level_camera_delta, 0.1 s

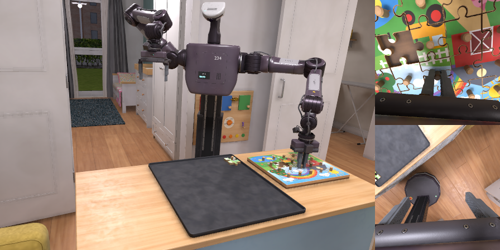R -153 162 1319, 0 100 0, -99 0 17, 110. L 548 511 1174, 0 100 0, 100 0 8, 11. Base. Camera 547, 1 28 96, 100 -5 0

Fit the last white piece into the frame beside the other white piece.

R500500500 L500501500501501500489 B500500500
